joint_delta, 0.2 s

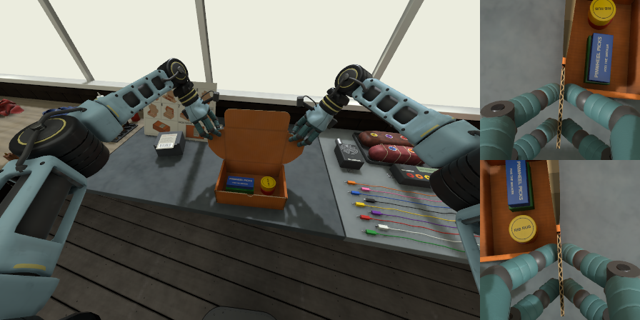R joints 97 30 -86 56 -67 86 -146, 613 -142 200, 3 45 -89, 99 -12 -2, 0, tips 19 -7 130, 19 6 131, -19 8 131, -19 -5 131. L joints 98 28 -88 50 -64 87 -152, 621 151 202, 2 -45 -89, -100 -8 2, 0, tips 18 9 131, 19 -6 131, -19 -8 131, -19 7 131. Torso joints 678. Base. Head 6 43. Camera 138 8 533, 73 7 -68, 10 -99 0

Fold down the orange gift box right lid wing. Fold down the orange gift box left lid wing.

R508562487626472434671500t500520489i500470480m500472481r500529480 L510572487644475426675500t500480488i500530479m500528481r500471481 B500500500
